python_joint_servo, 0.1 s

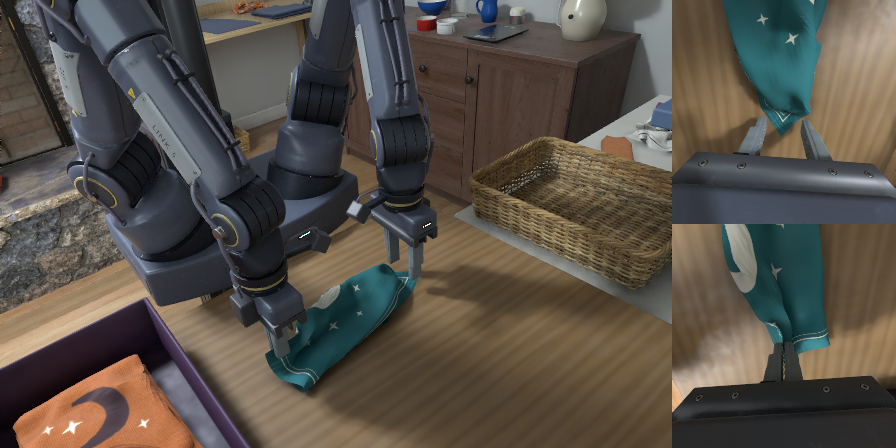R joints -33 37 -26 116 -8 34 -72, 398 -135 40, 0 0 -100, 100 0 0, 2. L joints -31 36 -19 118 -15 33 -66, 383 120 37, 0 1 -100, -100 7 0, 46. Torso joints 461. Base. Camera 860 -319 558, -69 46 -55, 60 79 -10
right.servo_j([-0.572, 0.650, -0.448, 2.027, -0.135, 0.589, -1.263])
right.gripper.move(0.002)
left.servo_j([-0.543, 0.636, -0.338, 2.067, -0.270, 0.575, -1.148])
left.gripper.move(0.046)
torso.move(0.461)
base.move(0.000, 0.000, 0.000)

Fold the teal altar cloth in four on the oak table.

right.servo_j([-0.572, 0.650, -0.447, 2.027, -0.135, 0.590, -1.263])
right.gripper.move(0.001)
left.servo_j([-0.540, 0.642, -0.338, 2.070, -0.271, 0.565, -1.148])
